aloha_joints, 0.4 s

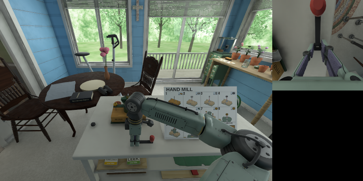R joints 56 95 -79 127 101 -94 -26, 596 59 47, 0 2 -100, -99 -15 0, 21. Torso joints 596. Base. Camera 246 10 551, 86 10 -50, 12 -99 0
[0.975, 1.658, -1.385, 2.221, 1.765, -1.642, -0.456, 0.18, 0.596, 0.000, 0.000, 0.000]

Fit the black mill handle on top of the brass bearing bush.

[0.814, 1.770, -1.296, 1.916, 1.865, -1.741, -0.562, 0.00, 0.596, 0.000, 0.000, 0.000]
